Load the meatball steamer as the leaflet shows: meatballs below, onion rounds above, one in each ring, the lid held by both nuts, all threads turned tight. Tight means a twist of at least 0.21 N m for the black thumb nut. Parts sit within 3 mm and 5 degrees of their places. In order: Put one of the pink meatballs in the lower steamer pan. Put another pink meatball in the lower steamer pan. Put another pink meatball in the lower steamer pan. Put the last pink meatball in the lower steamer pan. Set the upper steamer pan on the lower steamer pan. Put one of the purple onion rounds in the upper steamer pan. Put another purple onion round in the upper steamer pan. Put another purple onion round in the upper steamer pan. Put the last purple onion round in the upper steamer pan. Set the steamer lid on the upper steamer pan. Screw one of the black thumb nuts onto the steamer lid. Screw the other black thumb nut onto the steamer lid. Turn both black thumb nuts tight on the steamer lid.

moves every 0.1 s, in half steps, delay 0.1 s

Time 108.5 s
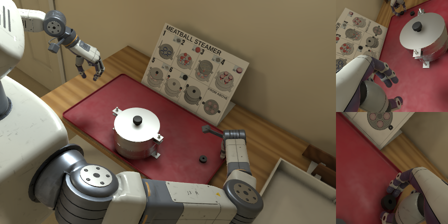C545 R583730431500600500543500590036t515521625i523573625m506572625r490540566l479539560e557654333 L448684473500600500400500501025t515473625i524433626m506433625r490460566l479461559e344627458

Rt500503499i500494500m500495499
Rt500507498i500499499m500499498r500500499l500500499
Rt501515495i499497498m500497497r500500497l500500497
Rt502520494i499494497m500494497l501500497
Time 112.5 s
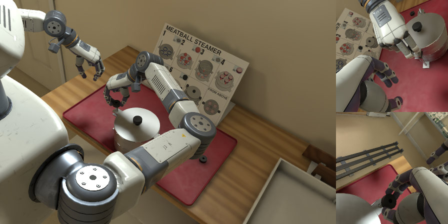C545 R476698453500600500402500518021t515530624i524567625m506565625r490542556l478542551e534648378 L448684473500600500400500501025t515473625i524433626m506433625r490460566l479461559e344626458

R503508499
R500510500
R500512500
hold
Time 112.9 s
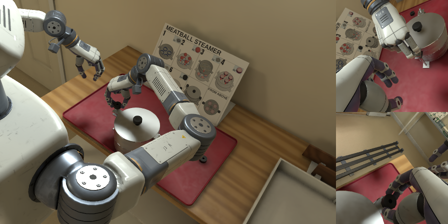C545 R476699453500600500402500518021t515529624i523566625m506565625r490543556l478542551e534649378 L448684472500600500400500501025t515473625i524433626m506433625r490460566l479461559e344626458

hold
hold
R500500500
hold
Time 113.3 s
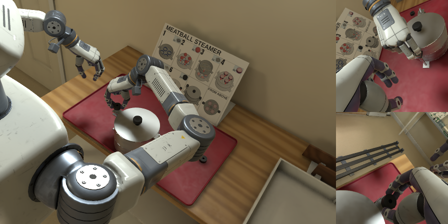C545 R476700453500600500402500518021t515530624i523566625m506565625r490543556l478542551e533649378 L448684473500600500400500501025t515473625i524433626m506433625r490460566l479461559e344626458

R500504500
R502512501
R502516501
R500510500
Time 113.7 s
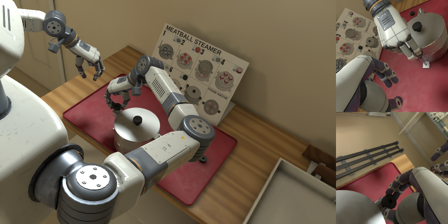C545 R476702453500600500402500518021t515530624i523566625m506565625r490543556l478542551e533650378 L448684473500600500400500501025t515473625i524433626m506433625r490460566l479461559e344626458

hold
hold
Rt500508498i500495499m500497499 L500500500500484500500t500506500i500493500m500493500
R500502500500502500500t501500500i500499500m500499500 L500500500500468500500
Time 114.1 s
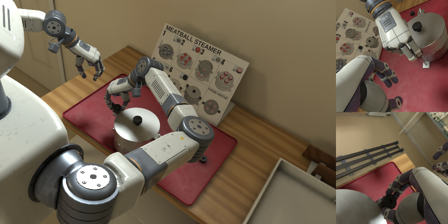C545 R476702453500600500402500518021t515529624i523566625m506565625r490543556l478542551e533650378 L448684473500600500400500500025t515473625i524433626m506433625r490460566l479461559e344626457

Rt500498500i500502500m500502500 L500500500500460500500m500495500
Rt500496500i500505500m500504500 L502500501500462500500
Rt500493500i500508500m500508500r500499502l500499501 L502500501500462500500t500501500
R502498501500502500500t500493500i500505500r500500504l501498505 L500500500500460500500
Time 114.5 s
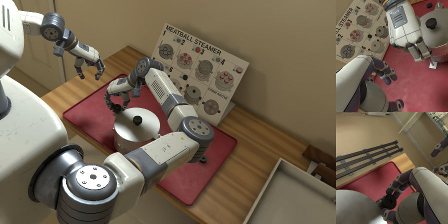C545 R476702453500600500402500519028t515526624i523570626m506568625r490543556l478542551e533651378 L448684473500600500403500474037t515479625i524427626m506427625r490460566l479461559e343626457

R500482500500500500500t500496500i500502500m500504500r500499504l500499504 L500500500500460500500
R505466498i500499500m501500500r500497504l501498504 L501500498500460500500
R533460488r500498504l500499504e526474484 L503500499500460500500
R569466475r500499505l501499504e545474465 L502500501502460501500
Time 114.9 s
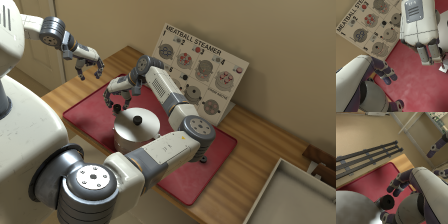C545 R477698453500600500402500519037t515521624i523573626m506573625r490541561l479539556e535648377 L448684473500600500414500448038t515479625i524427626m506427625r490460566l479461559e344627458

R594478465500502500500 L503500499502460501500
R602490463 L504498497500462500500e523496512
R605498462500502500500l500500501 L501498498500460500500
R605502462500502500500 L500500500500460500500
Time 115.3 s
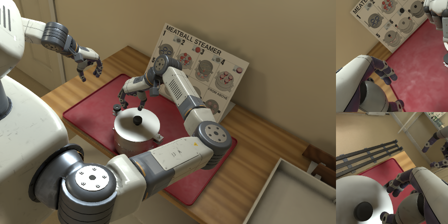C545 R496694446500600500402500520037t515521624i523573626m507573625r490540565l479539559e546646366 L448684473500600500432500427038t515479625i524427626m506427625r490460566l479461559e348627460

R604506464500504500500 L500502500500460500500
R606508464 L502502501500462500500
R604512464498502499500e526494453 L502500501500462500500
R604514464498502499500e523492460 L500500500500462500500
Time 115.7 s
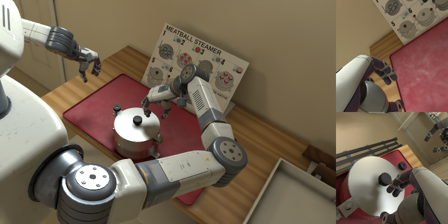C545 R520696437500600500403500522037t515521624i523573626m507573625r490540566l479539560e552646355 L448684473500600500458500409038t515479625i524427626m506427625r490460566l479461559e355628463

R604516464500504500500e520496461 L500500500499460502500
R602520463e516502465 L500500500499462502500
R601526464500502500500e510502471 L500500500502476501500
R601534464498502499500 L500500500
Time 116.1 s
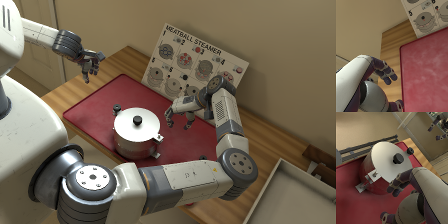C545 R538699430500600501403499524037t515521624i523573626m507573625r490540566l479539560e555646347 L448684473500600500480500402038t515479625i524427626m506427625r490460566l479461559e361628465

R596544466498504499500
R586554468
R569566475501502498500
R547570484501502498500
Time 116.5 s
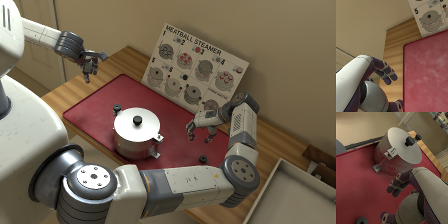C545 R557709423499600500403499526037t515521624i523573626m507573625r490540566l479539560e555649346 L448684473500600501482501402038t515479625i524427626m506427625r490460566l479461559e362628465

R523548494
L500500500
hold
hold
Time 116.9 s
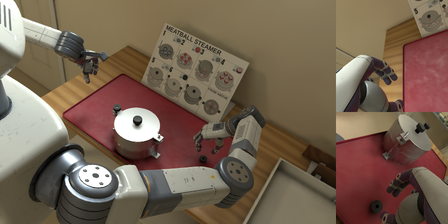C545 R561717422500600500404500527037t515521624i523573626m507573625r490540566l479539560e553652348 L448684473500600501481501402038t515479625i524427626m506427625r490460566l479461559e362628465

hold
R500534500
R501568498
R498576499e480526521
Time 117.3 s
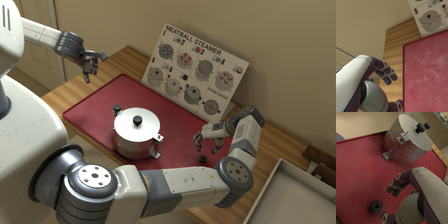C545 R561723421500600500404500527037t515521624i523573626m507573625r490540566l479539560e552655349 L448684472500600501481501402038t515479625i524427626m506427625r490460566l479461559e362628465

R500556500
R500528500
hold
hold
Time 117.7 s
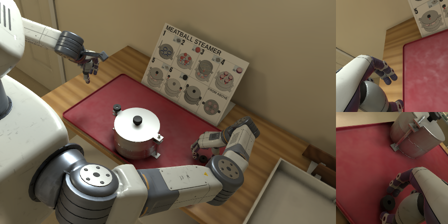C545 R561730421500600500404500527037t515521624i523573626m507573625r490540566l479539560e549657352 L448684473500600501481501402038t515479625i524427626m506427625r490460566l479461559e362628465

hold
hold
Rt500512500i500488500m500488500
hold
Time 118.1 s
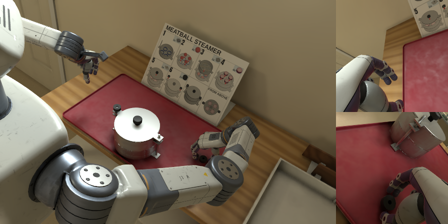C545 R561730421500600500404500527032t515523625i523570626m507570626r490540566l479539560e550657352 L448684473500600501481501402038t515479625i524427626m506427625r490460566l479461559e362628465

R500500500t500503499i500498499m500499499
Rt501508497i500498498m499499498r500500499l500501499
Rt502515495i499495497m499496497r500500497l501500497
Rt502517496i499491498m499492498
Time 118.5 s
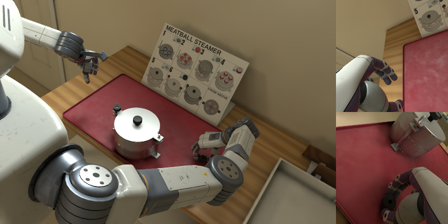C545 R561730421500600500404500527023t515529624i524567625m506566625r490540564l479539558e550657352 L448684473500600501481501402038t515479625i524427626m506427625r490460566l479461559e362628465

R500492500500498500500t502514496m500493498r500500497l501500497 L514504491498498499500
R500476500500490500500r500500497l501500497 L536508474498496499500
R500460500500480500500 L560514457499496502500e582506520
R497454501500470500500r500500497l500500498 L576520449501494503500e604508520
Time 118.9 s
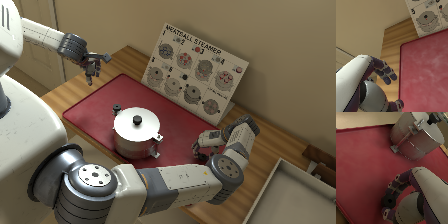C545 R561725421500600501402500517021t515529624i524567625m506565625r490540560l480539555e550655353 L456686467500600500484500401038t515479625i524426626m506427625r490460566l479461559e370629467

R493452501500464500500l500500498 L580524445500492500500e613518511
R488452501497460501500r500501497 L578528444500492500500e613522504
R484448501498460499500l500501498 L571532449500494500500
R479452501498460499500 L559540456500494500500
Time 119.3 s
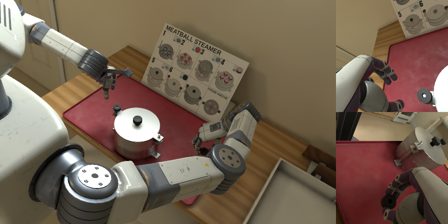C545 R559716422500600500400500494021t515529624i524567625m506565625r491541558l479539553e550650357 L470691457499600500488500401038t515479625i524426626m506427625r490460566l479461559e393633468

R478452500500460500500t501514496r499501499 L542534470
R472456501500460500500 L522518484
R468460501498460499500i498491497r499501499l500501499
R462462503497462501500
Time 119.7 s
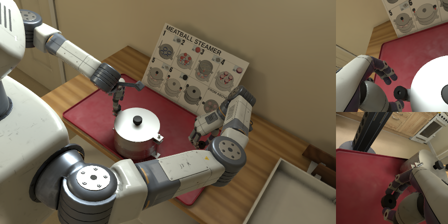C545 R553706422501600500407501462021t514529624i524566625m506565625r490542557l478541551e549646360 L476695453500600500490500400038t515479625i524426626m506427625r490460566l479461559e401637467

R461466502499462502500e496480516
R461468502500460500500
R459472501500460500500 L500500500
R456474502500460500500e494480515
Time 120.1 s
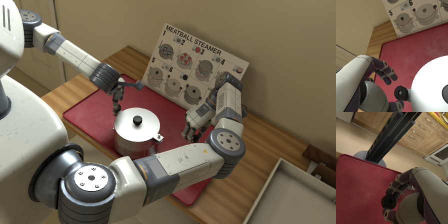C545 R546700422500600500419501441021t514529624i523566625m506565625r490542556l478541551e549642363 L476695453500600500490500401038t515479625i524426626m506427625r490460566l479461559e400637467

R453478503498460499500e494464521
R452482502498462499500e494454521
R449484503499462502500e491456522
R450486501499460502500e488466523
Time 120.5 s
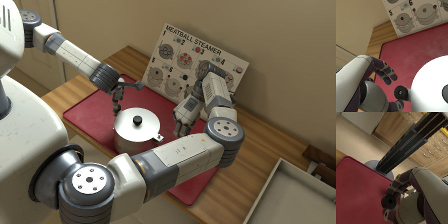C545 R535696423500600500441500419021t514529624i523566625m506565625r490542556l478541551e547634367 L475695453500600500490500401038t515479625i524426626m506427625r490460566l479461559e400637467

R452490502500460500500e485474524
R449492503500462500500e484476523
R449496503500462500500e481478528
R447500502499460502500
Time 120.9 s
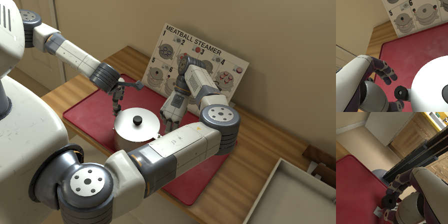C545 R526695424500600500463500407021t514529624i523566625m506565625r490542556l478541551e544629372 L475695453500600500490500401038t515479625i524426626m506427625r490460566l479461559e400637467

R451506504499460502500e476492528
R453512503500462500500t502514496i499491498m500493497r500501499l500501500e476482528
R466514501500470500500e478482525
R482508500500484500500e489490512
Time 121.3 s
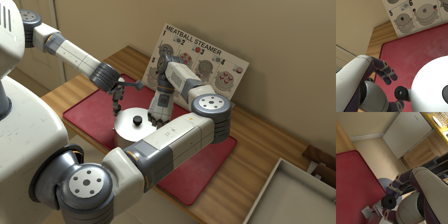C545 R516697424500600500489500401021t514529624i523566625m506565624r490543556l478542551e540626377 L475695453500600500490500401038t515479625i524426626m506427625r490460566l479461559e400637467

Re498496504
hold
hold
R501504498 L500508500
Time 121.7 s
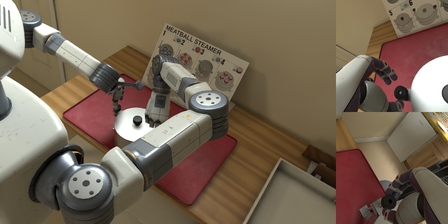C545 R516697424500600500490500401021t514529624i524566625m506565624r490543556l478542551e539626377 L476695453500600500490500401038t515479625i524426626m506427625r490460566l479461559e400637467

R501508498 L499514502
R500510500 L500522500
R502508501 L502524501
R500510500 L500526500e504506497
